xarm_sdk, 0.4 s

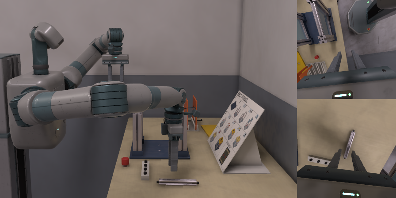R 596 -233 74, -1 0 -100, 10 -100 0, 42. L 337 306 277, 1 -1 -100, -100 1 -1, 42. Base. Camera 519 -1511 580, -1 98 -20, 100 1 0
right.set_servo_cartesian([595.6, -233.1, 74.2, 180.0, 0.4, 5.5])
right.set_gripper_position(278)
left.set_servo_cartesian([337.3, 306.5, 276.6, -179.5, -0.3, -90.4])
left.set_gripper_position(281)
base.move(0.0, 0.0, 0.0)

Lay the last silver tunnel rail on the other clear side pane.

right.set_servo_cartesian([602.7, -241.9, 51.9, 180.1, -0.2, -2.6])
left.set_servo_cartesian([334.8, 310.2, 277.0, -179.9, 0.1, -90.5])
